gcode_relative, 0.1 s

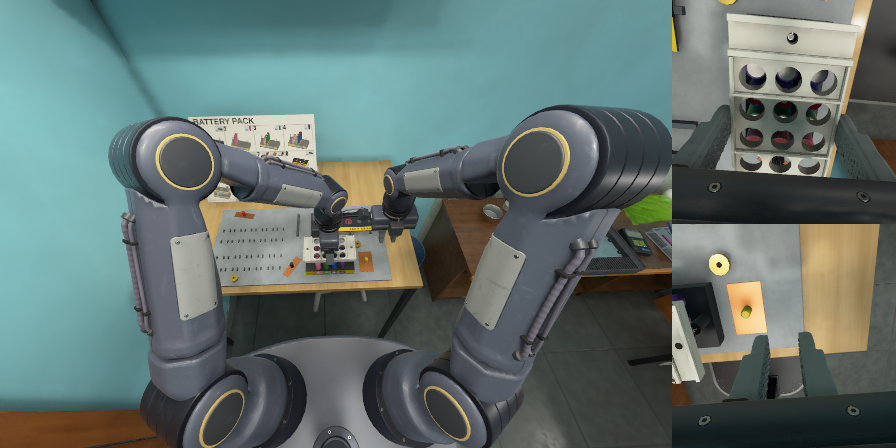R 429 -158 139, 0 0 -100, 1 -100 0, 23. L 421 5 106, 0 0 -100, -100 -1 0, 79. Base. Camera 46 -3 742, 58 -2 -81, -3 -100 0

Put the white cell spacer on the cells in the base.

T2 G91 G1 X0.0 Y-0.3 Z-4.4 A0.0 B0.0 C0.0 S69.7
